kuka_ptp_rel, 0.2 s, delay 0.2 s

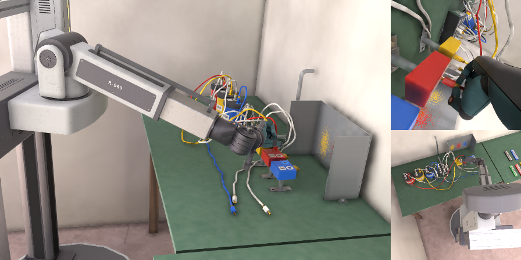R joints 5 70 136 -94 66 -8, 752 128 926, 88 41 -24, -42 91 0, 0, tips 18 40 102, 19 58 102, 7 35 84, -8 30 76, -18 32 67. Torso joints 698. Base. Camera 631 -1286 1518, -11 92 -38, 99 14 5

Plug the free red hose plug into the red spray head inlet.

PTP_REL {A1 -0.02, A2 -0.29, A3 3.1, A4 0.12, A5 -0.03, A6 -0.27}
GRIP(0.2)
SET_middle({middle_x 0.0, middle_y -0.6, middle_z -2.2})
SET_ring({ring_x 0.1, ring_y -0.6, ring_z -2.0})
SET_little({little_x -0.3, little_y -0.6, little_z -2.5})
